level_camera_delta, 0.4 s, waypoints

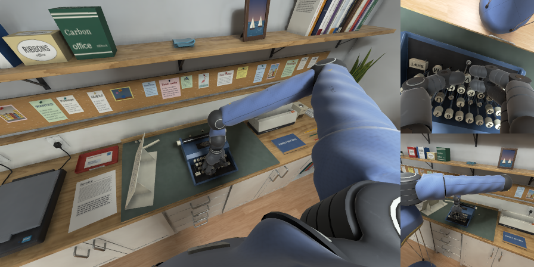R 79 743 439, 0 100 -1, -83 0 -56, 7, tips 0 -15 158, 15 13 159, -15 15 160. Base. Head -20 45. Camera 816, 0 71 70, 100 0 0

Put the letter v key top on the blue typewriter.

R500500500500500500508t500495500i500505500m500505500 E500500
